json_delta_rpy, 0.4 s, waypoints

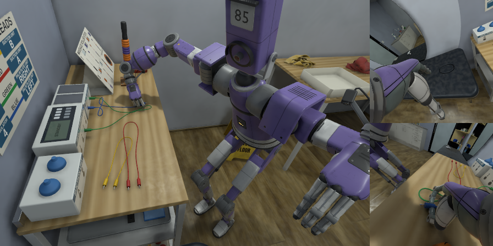R 249 -527 776, -22 10 -97, 43 90 -1, 0, tips 18 40 105, 26 61 105, 6 43 68, -10 40 60. L 372 389 1165, 0 0 -100, -100 0 0, 96, tips 15 12 123, 21 -106 124, 4 -106 125, -13 -107 122. Base. Camera 728 386 1517, -52 -57 -64, -78 62 8

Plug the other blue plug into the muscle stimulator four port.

{"right": {"position": {"x": 6.3, "y": 2.1, "z": 25.4}, "rotation": {"roll": -6.4, "pitch": 0.0, "yaw": 14.8}, "thumb": {"thumb_x": 2.5, "thumb_y": 16.0, "thumb_z": -10.4}, "index": {"index_x": -4.4, "index_y": -14.3, "index_z": -7.4}, "middle": {"middle_x": 0.0, "middle_y": 0.0, "middle_z": -5.0}, "ring": {"ring_x": 0.0, "ring_y": 1.9, "ring_z": -4.0}}, "left": {"position": {"x": 0.0, "y": 0.2, "z": 0.0}}, "base": {"forward": 0.1, "left": 0.0, "turn_left": 0.0}}
